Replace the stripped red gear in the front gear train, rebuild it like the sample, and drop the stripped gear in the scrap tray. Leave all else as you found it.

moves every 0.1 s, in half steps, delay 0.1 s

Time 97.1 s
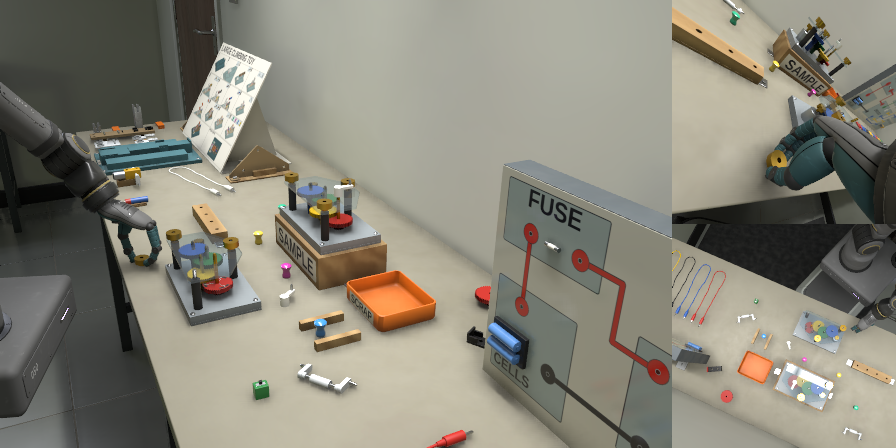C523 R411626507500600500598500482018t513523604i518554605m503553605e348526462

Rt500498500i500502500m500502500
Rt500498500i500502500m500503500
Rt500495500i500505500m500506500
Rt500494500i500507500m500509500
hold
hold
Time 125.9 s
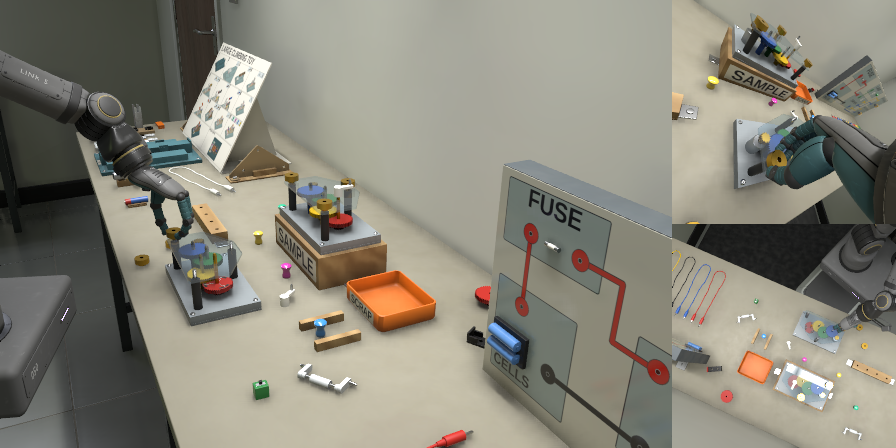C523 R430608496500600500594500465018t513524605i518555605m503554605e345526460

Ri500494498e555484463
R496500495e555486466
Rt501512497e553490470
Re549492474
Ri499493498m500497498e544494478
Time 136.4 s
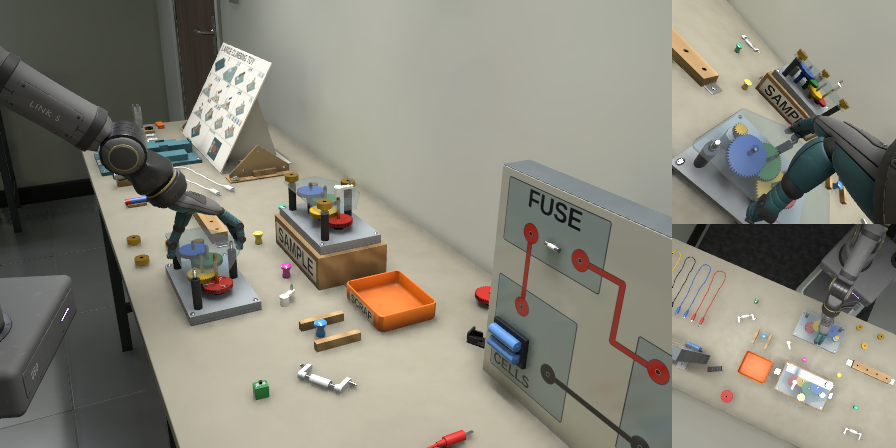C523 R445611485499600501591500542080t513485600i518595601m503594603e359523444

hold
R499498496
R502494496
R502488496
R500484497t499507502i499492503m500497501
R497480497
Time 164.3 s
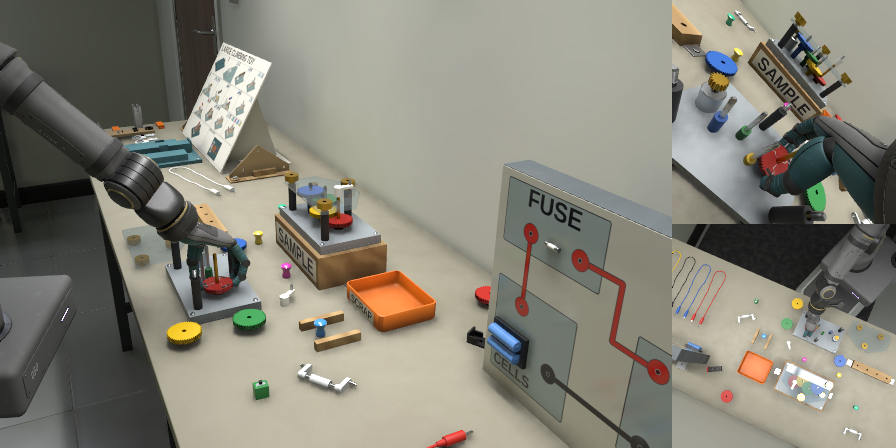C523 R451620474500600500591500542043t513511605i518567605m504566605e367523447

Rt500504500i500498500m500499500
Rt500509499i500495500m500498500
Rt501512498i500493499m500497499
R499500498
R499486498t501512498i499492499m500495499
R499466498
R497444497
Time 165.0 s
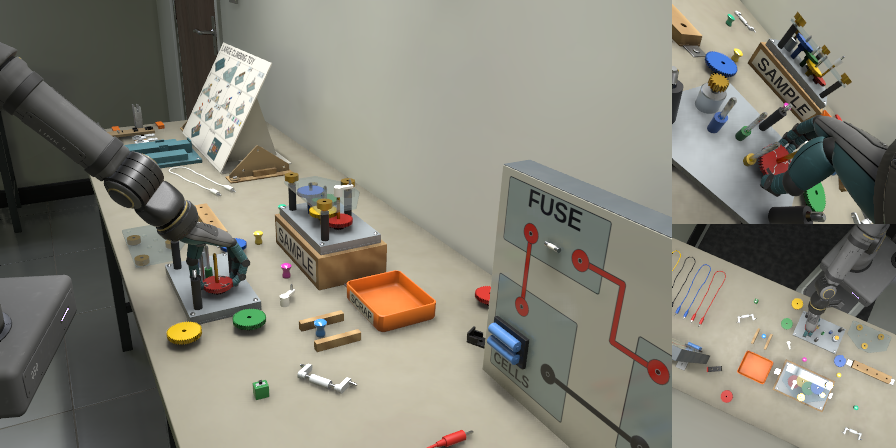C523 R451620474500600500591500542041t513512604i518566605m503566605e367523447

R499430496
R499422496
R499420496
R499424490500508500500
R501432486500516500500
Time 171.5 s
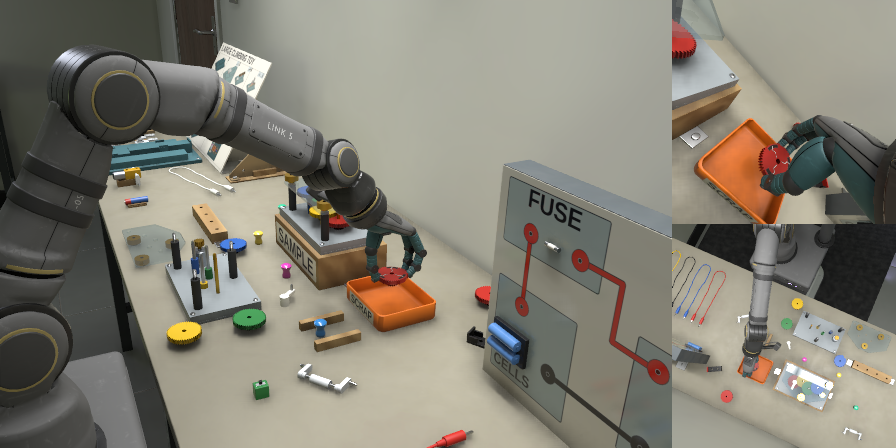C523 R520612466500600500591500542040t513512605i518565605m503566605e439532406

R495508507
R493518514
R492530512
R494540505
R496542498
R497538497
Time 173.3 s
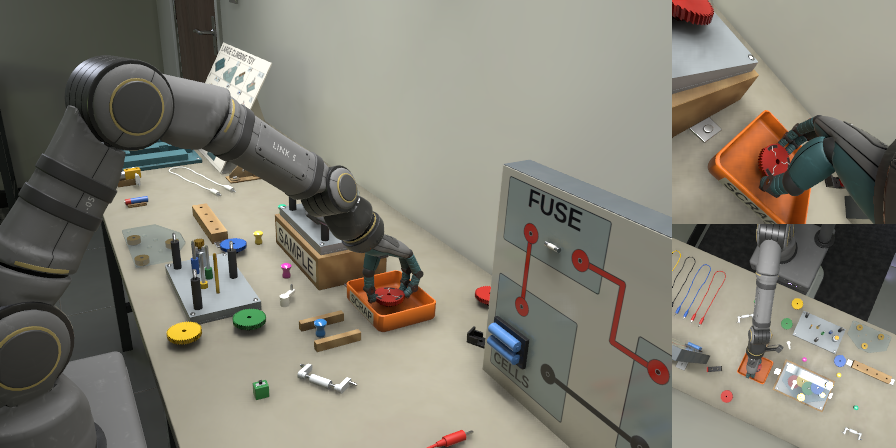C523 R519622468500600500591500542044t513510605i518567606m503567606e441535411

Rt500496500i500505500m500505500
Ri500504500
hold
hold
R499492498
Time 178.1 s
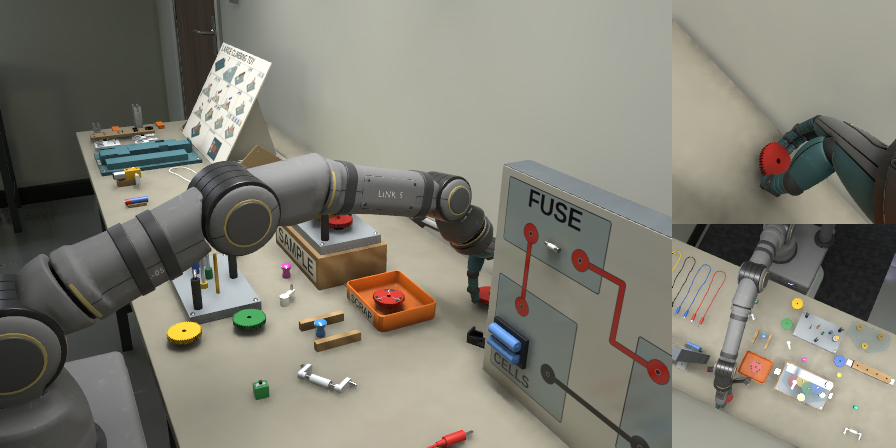C523 R559625471503600501591497542041t513512605i518566605m503566605e467565414

R476418478
R460398463
R439396445
R421408430
R408426418
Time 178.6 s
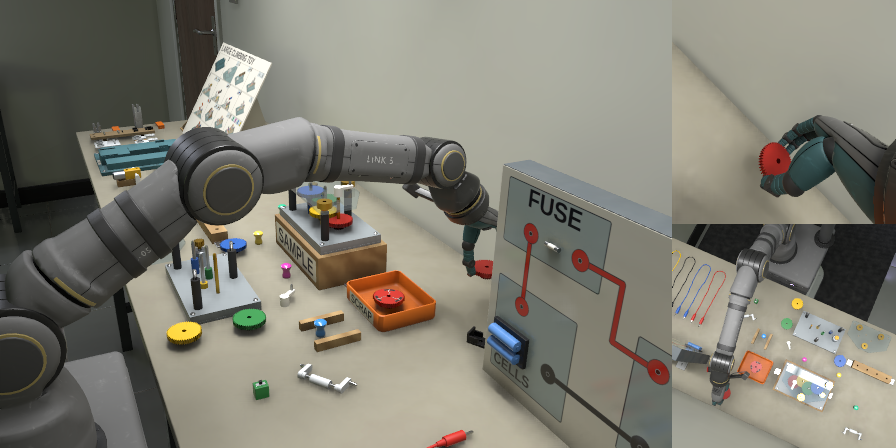C523 R555609467503600502591496542040t513512604i518565605m503565605e462552410

R402442411500500500500
R396456407
R394466404
R392476400
R394484402
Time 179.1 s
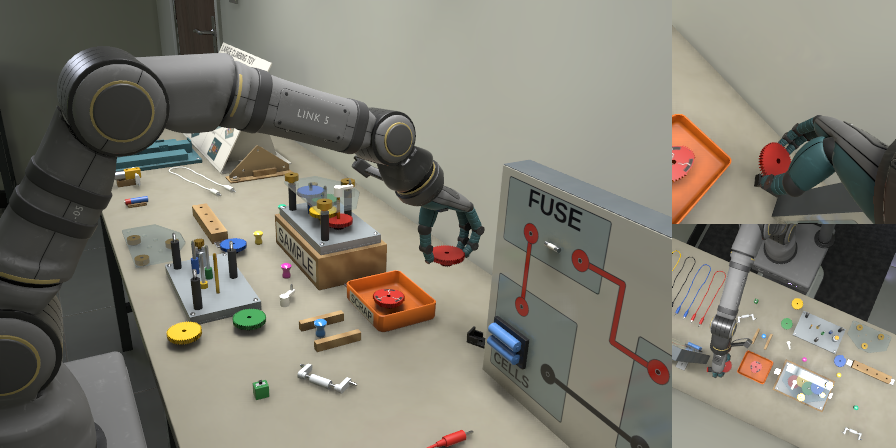C523 R535596449504600502591495542040t513512604i518565605m503565605e441530396

R402496411498500501500
R415504423
R439510445
R461514465
R481510482
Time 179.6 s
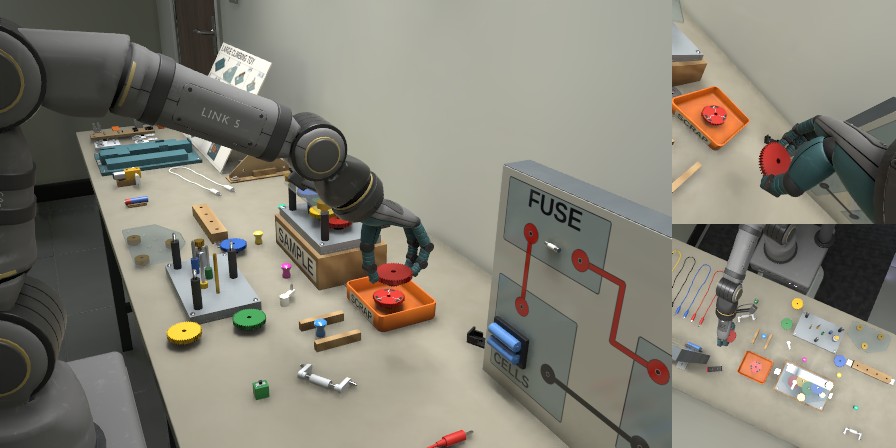C523 R516595432504600502591495541040t513512604i518565605m503565605e420523387

R492506491
hold
hold
R497502497
B499501500
B492506500
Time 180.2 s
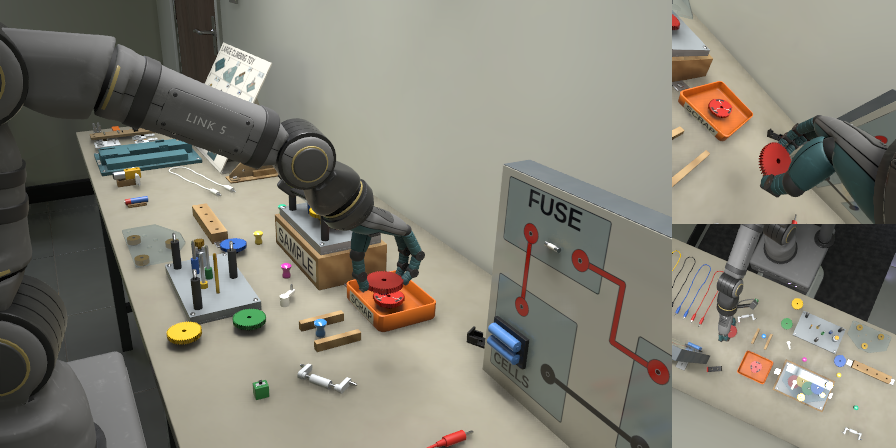C523 R514596430504600501591496542040t513512604i518565605m503565605e418523387

B480514500
B470521500
Rt502512499i499492499 B469523500
B478517500
B490509500
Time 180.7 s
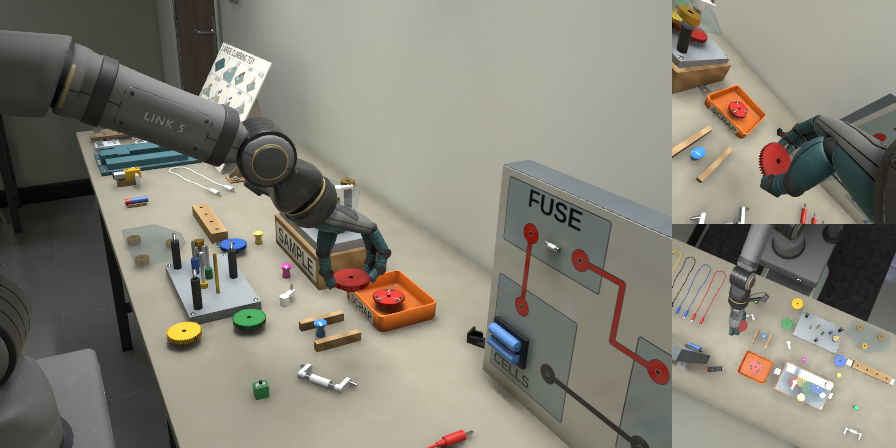C523 R501596432504600501591496542040t513512604i518565605m503565605e406523389

B494509500
B491519500
B484533500
B478544500
B473552500
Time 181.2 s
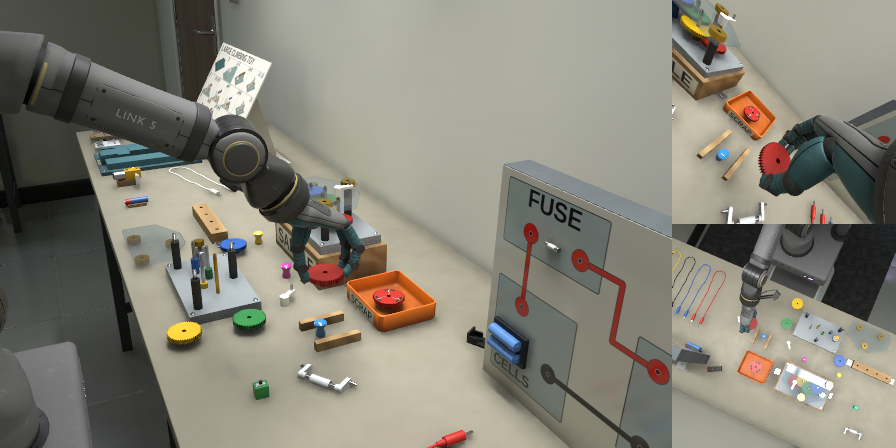C523 R493596438503600502591496542040t514512605i518565605m503565605e397523395

B470557500
B469560500
Rt499512498 B469560499
B471557499
B474551500
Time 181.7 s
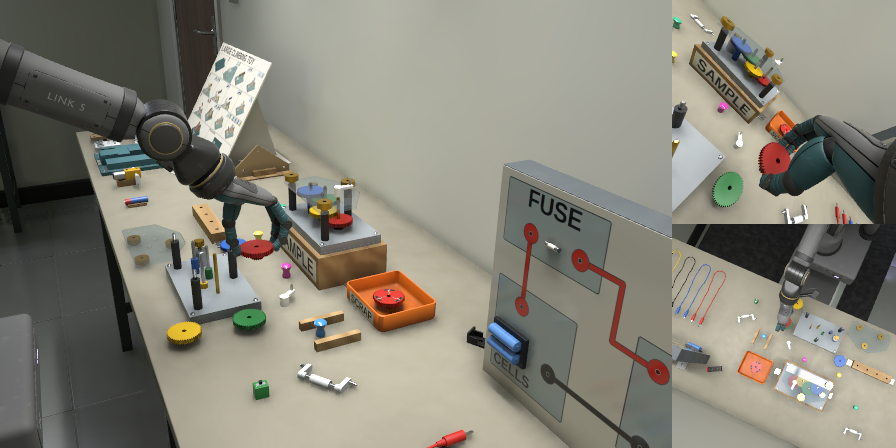C523 R467596458504600501591496542040t514512605i518565605m503565605e372523415

B478543500
B483533500
B487521500
hold
hold
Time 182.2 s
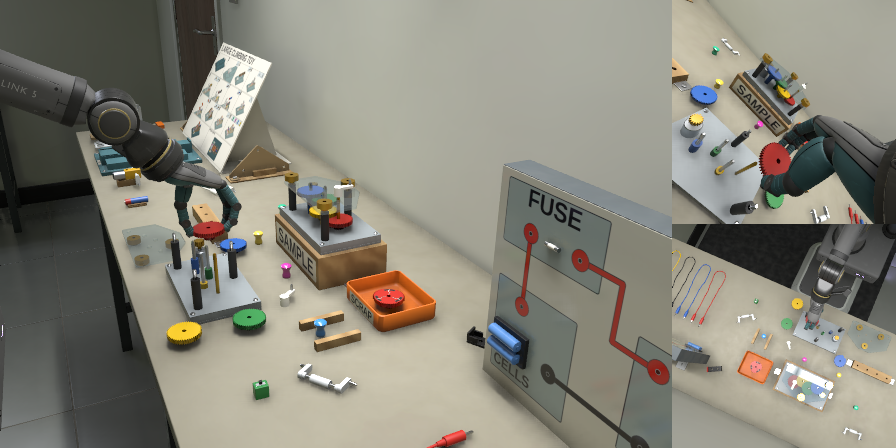C523 R449596472504600501591496542040t513512604i518565605m503565605e357523429

hold
hold
hold
hold
hold
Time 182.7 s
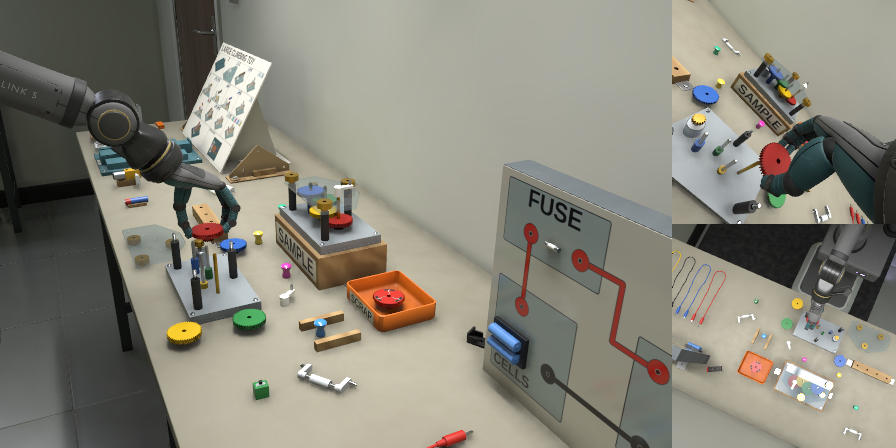C523 R450596472504600501591496542040t513512604i518565605m503565605e357523429

R504514505
R509528511
R509536511
R505532506
R501520502
hold
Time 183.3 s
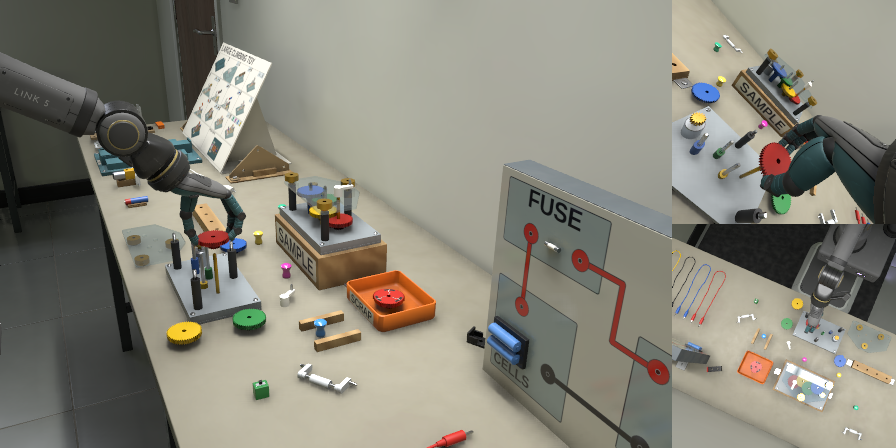C523 R451601474503600501591496542040t513512604i518565605m503565605e361524430

R499504498
hold
hold
R497504497501500502500
R497506497
R497512497
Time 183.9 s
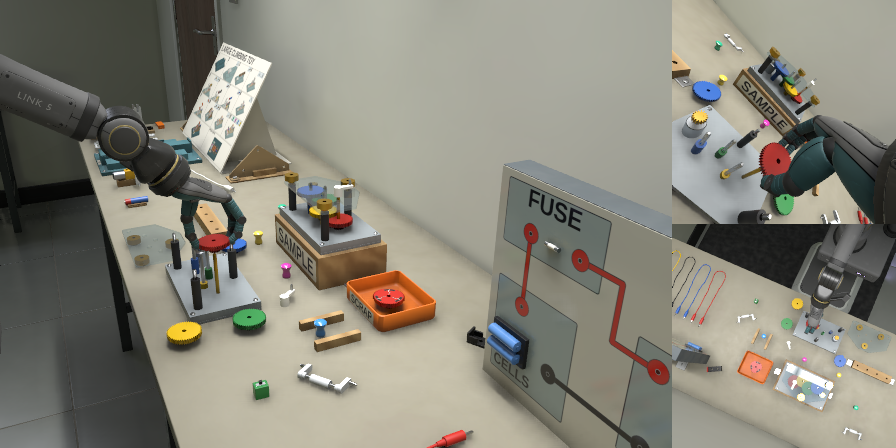C523 R451602474504600501591496542040t513512604i518565605m503565605e361524431

R499518498
R499536498
R499554498
R499564498
R499564496t501512499m501496499
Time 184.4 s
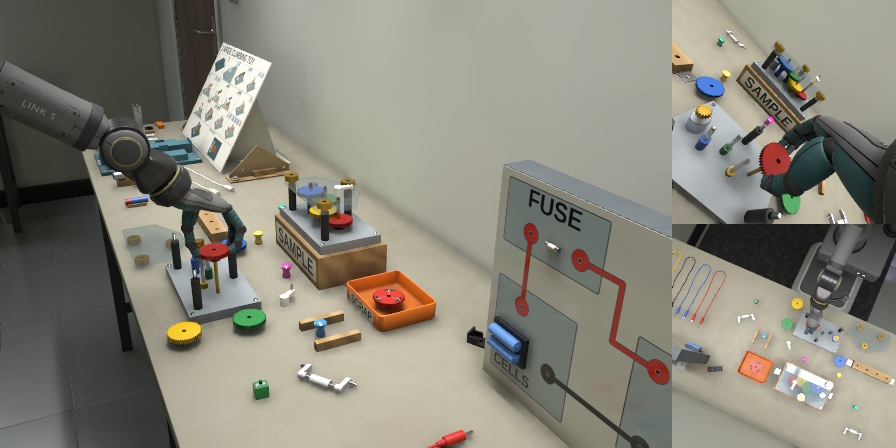C523 R451607474503600502591497542040t513512604i518565605m503565605e364525431

R499556496
R499548496
R499538498
R499530498
R499518498
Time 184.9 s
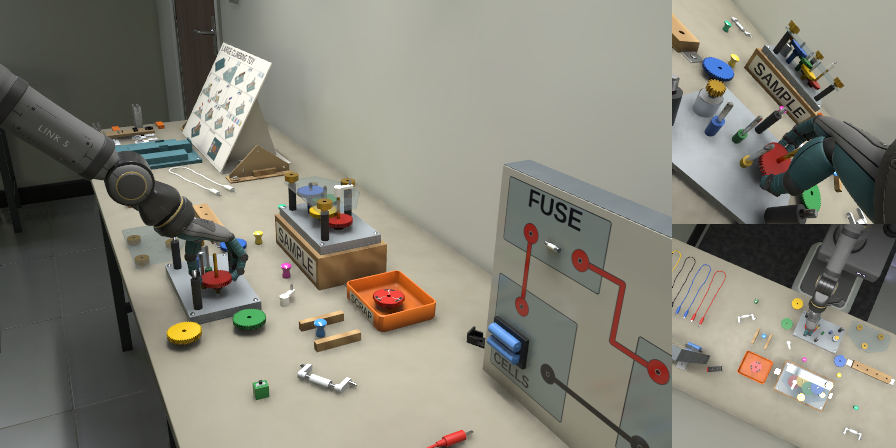C523 R451619474503600502591497541040t513512605i518565605m504565605e370526433

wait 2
Rt501509499i499494499m500497499
Rt500503500i500498500m500499500
Rt500499500i500501500m500501500
Rt500499500i500501500m500501500
Rt500498500i500502500m500502500
Rt500498500i500502500m500503500
Rt500494500i500506500m500506500
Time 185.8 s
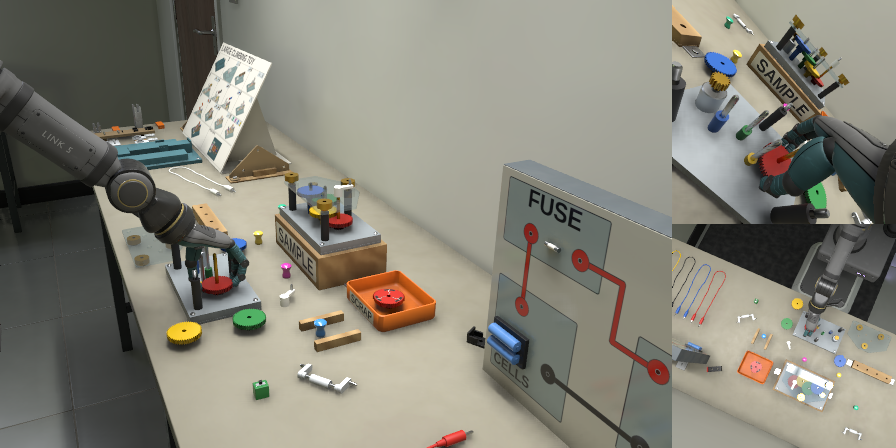C523 R451621474503600502591497542044t513510605i518567605m504567605e371527433

Ri500506500m500507500
Ri500505500m500505500
hold
R499498498
R499482498
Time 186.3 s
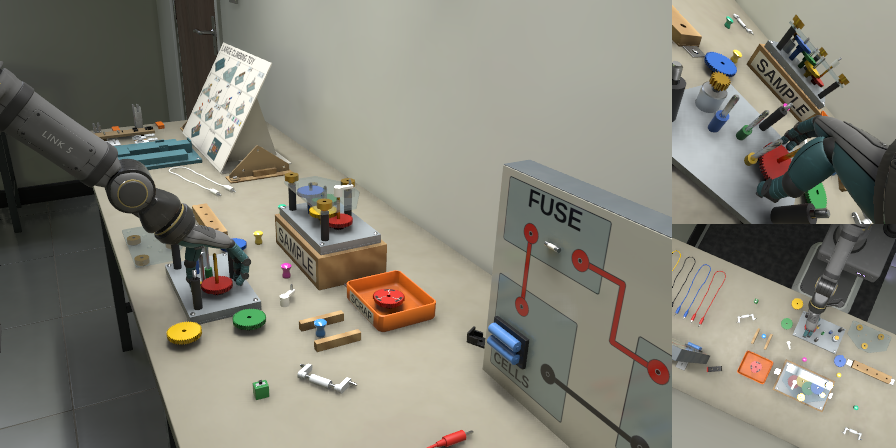C523 R451621474503600502591497542056t513505605i518574605m504574605e371527433

R499464498
R500442497
R499430496
R496430480
R490442461
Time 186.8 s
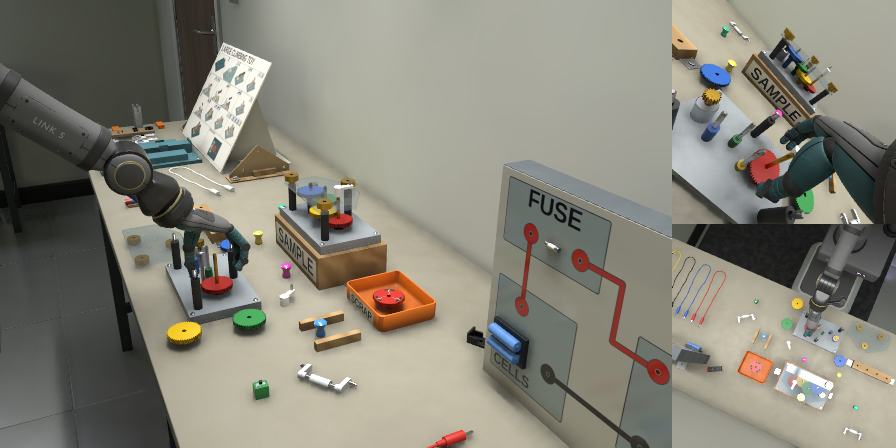C523 R451613474503600502591497542057t513504605i518574605m504574605e366525432

R481468429500500503500
R474494403498500504500
R471522387
R471540390498500504500
R476552407
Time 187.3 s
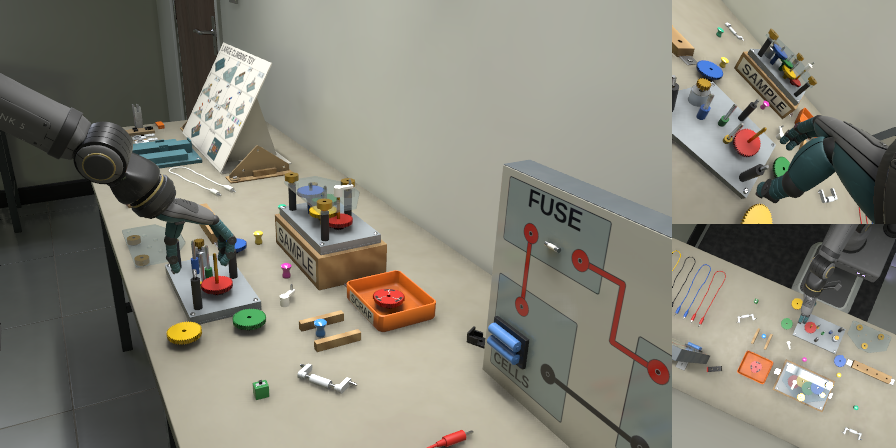C523 R447606460501600501591498541057t513504605i518574605m504574605e357523428

R482554431497498503500
R489548457
R495536476
R496522490
hold
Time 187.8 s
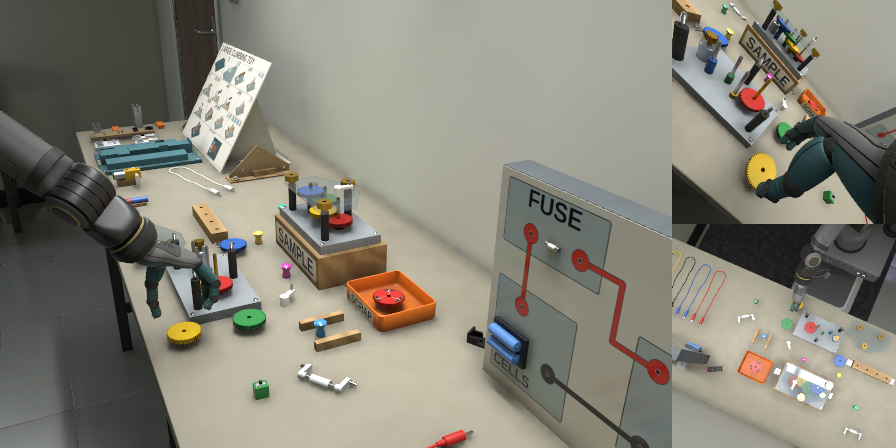C523 R444616446500600500591500542057t513504605i518574605m504574605e358523427

hold
hold
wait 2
R500504497
hold
hold
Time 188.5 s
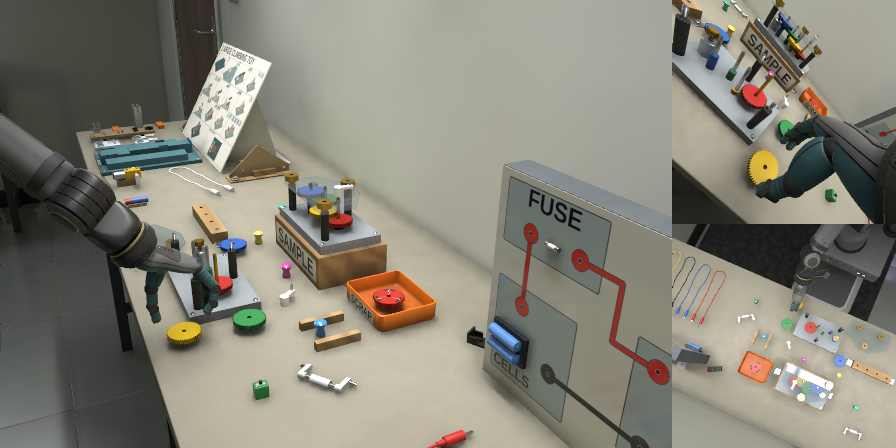C523 R444617446500600500591500542057t513504605i518574605m504574605e358523427

R500504497
hold
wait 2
R497516497
R499530496
R499538496
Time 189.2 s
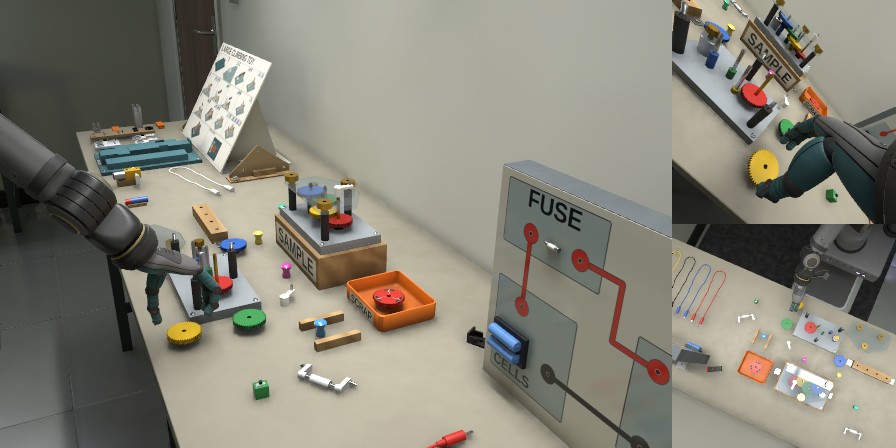C523 R444618446500600500591500542057t513504605i518574605m504574605e359524427

R500536497t500502500i500498500m500498500
R499530496t500503500m500499500
R497522497t500501500m500498500
R497516497t500503500i500498500
Rt500507500i500496500m500497500
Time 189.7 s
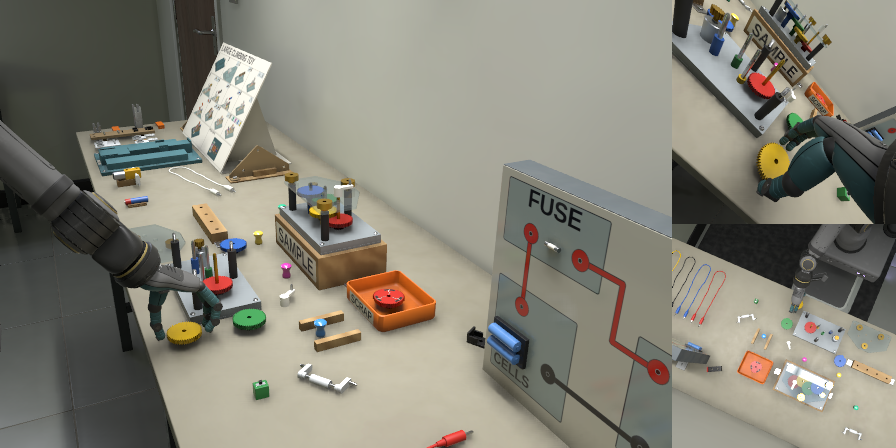C523 R444624445500600500591500542054t513506605i518572605m504573605e364524427

Rt500501500i500501500m499500500
Rt500501500i500498500m500498500
Rt500504500i500495500m500495500
Rt500504500i500495500
Ri500495500m500495500
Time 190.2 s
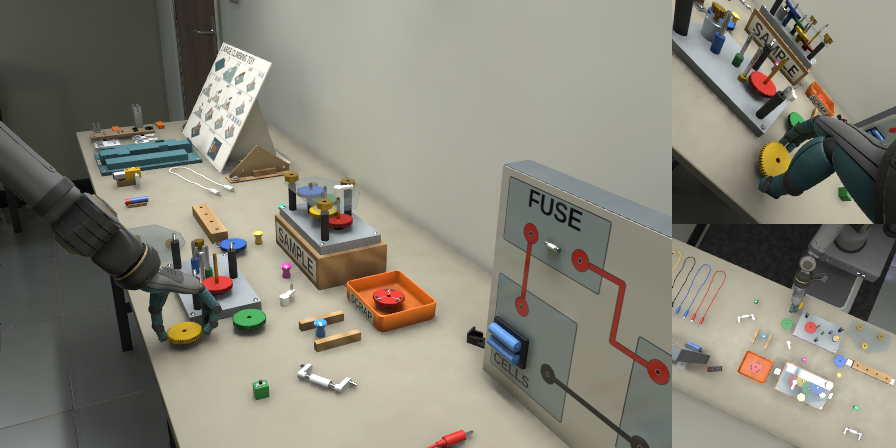C523 R444625445500600500591500542045t513510605i518568606m504569605e364525427

Rt500499500i500501500m500495500
Ri500501500m500498500
Rt500504500i500497500
Rt500510499i500494499m500499499
R499498498t500513498i500492499m500498499
R499478498m500497499
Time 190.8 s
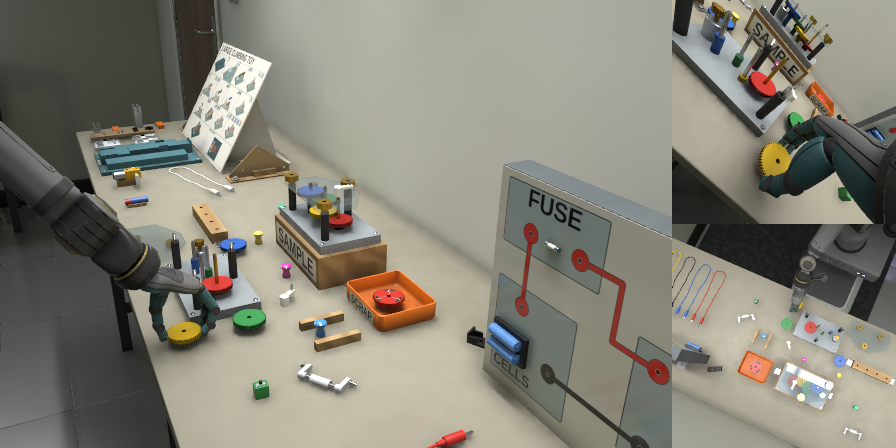C523 R444625445500600500591500542042t513511605i518566606m504566605e364525427

R500452503t501512498i500492499m500495499
R499418514t501511499
R499396530
R500390558
R501402584
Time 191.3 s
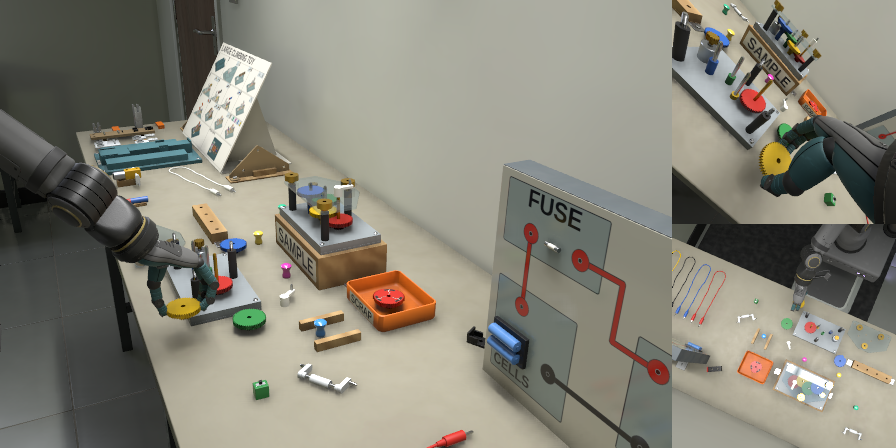C523 R444613448500600500591500542041t513512605i518566605m503565605e356523427

R500430611
R501462623
R500498616
R500524598
R500536564
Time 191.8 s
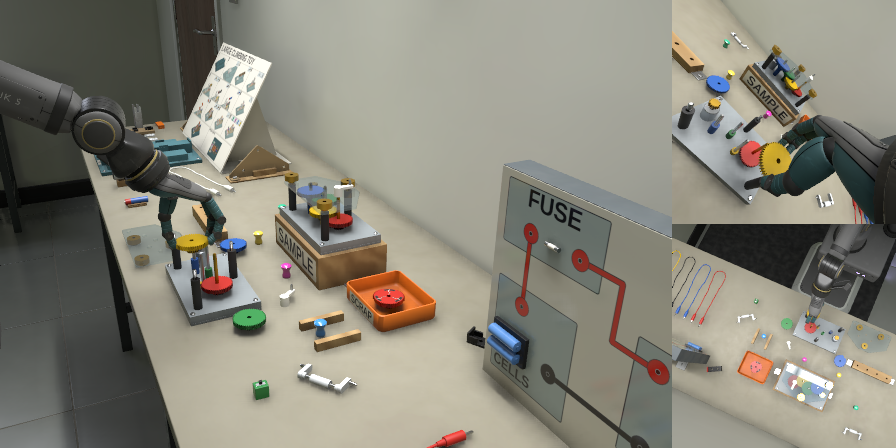C523 R444599470500600499591501542041t513512605i518565605m503565605e354523429

R499534535
R499522511
R498512501
hold
hold
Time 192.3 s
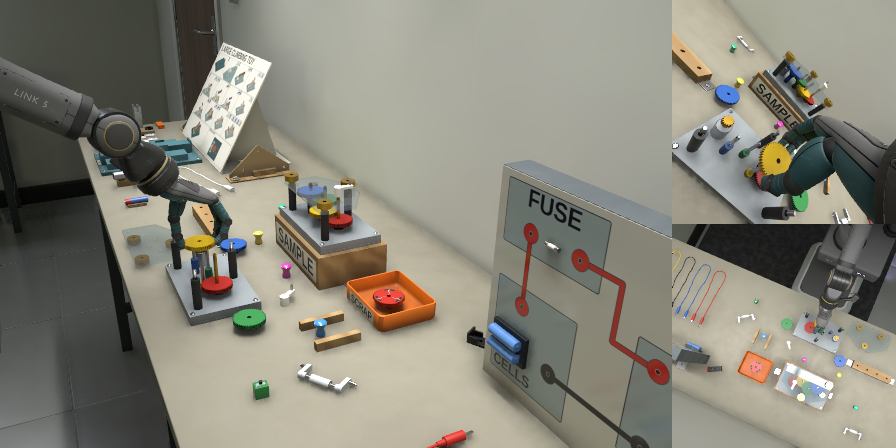C523 R445604478500600500591500542041t513512605i518565605m503565605e360524431

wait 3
R499500496
hold
hold
R500500497
hold
hold
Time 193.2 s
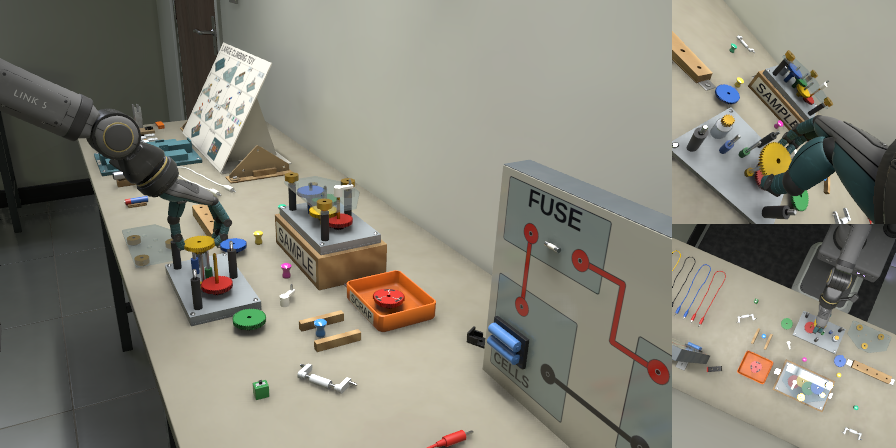C523 R445605478500600500591500542041t513512605i518565605m503565605e360524431

hold
R499504498
R499506498t502512498i499492499
R499512498
R499518498
R499534498
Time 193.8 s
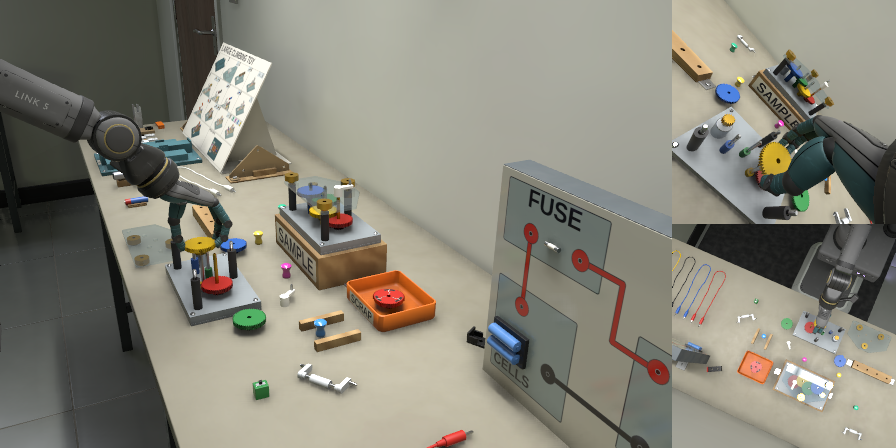C523 R445606478500600500591500542040t514512604i518565605m503565605e360524431

R499550498
R499558498
R499554498
R499542498
R497532497
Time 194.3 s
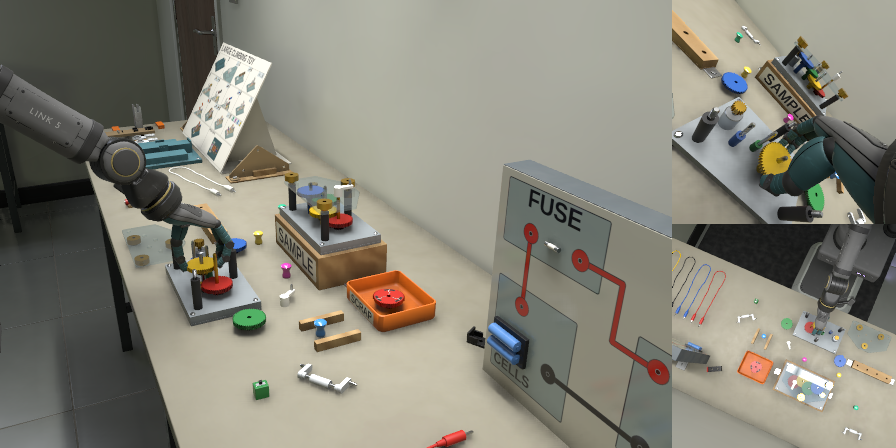C523 R445615478500600500591500542040t514512604i518565605m503565605e365525432

R499520498
R499510498
Rt500511499
R499502498
hold
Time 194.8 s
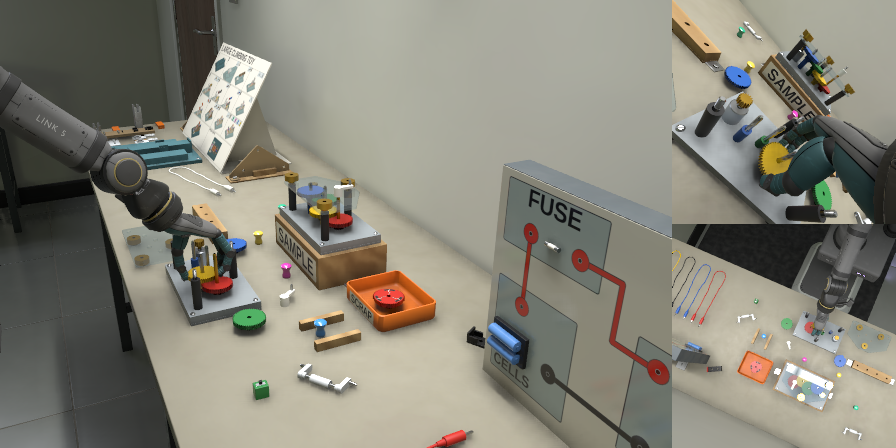C523 R445618478500600500591500542041t514512604i518565605m503565605e367526433

Rt500509499i500494499m500497499
Rt500503500i500498500m500499500
Rt500499500i500501500m500501500
Rt500499500i500502500m500502500
Rt500499500i500502500m500502500
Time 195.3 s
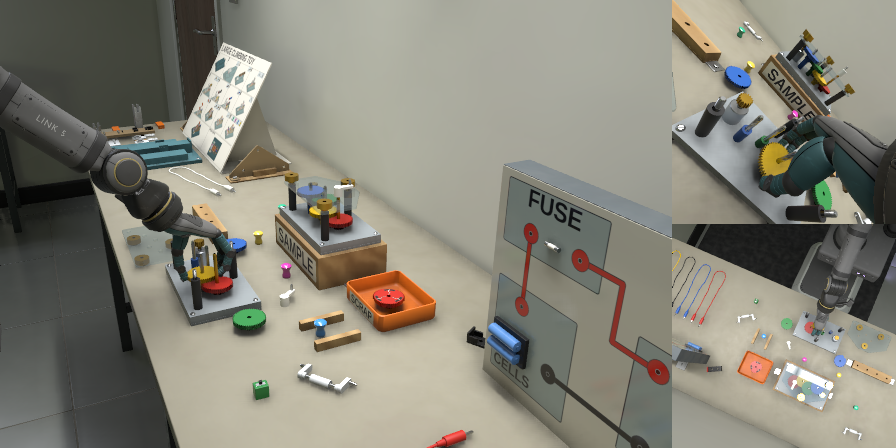C523 R445618478500600500591500542043t514510605i518566605m503566605e367526433

Rt500498500i500503500m500503500
Rt500495500i500505500m500506500
Rt500494500i500506500m500507500
Rt499496500
hold
